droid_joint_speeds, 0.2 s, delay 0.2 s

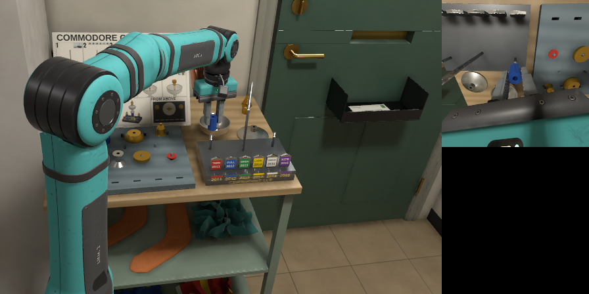R joints 22 0 104 0 76 -50, 608 -218 922, 0 0 -100, -48 88 0, 24. Camera -502 -244 1590, 82 0 -57, 5 -100 8

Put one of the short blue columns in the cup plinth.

[0.00, 0.01, 0.06, 0.00, -0.08, 0.00, 1.00]
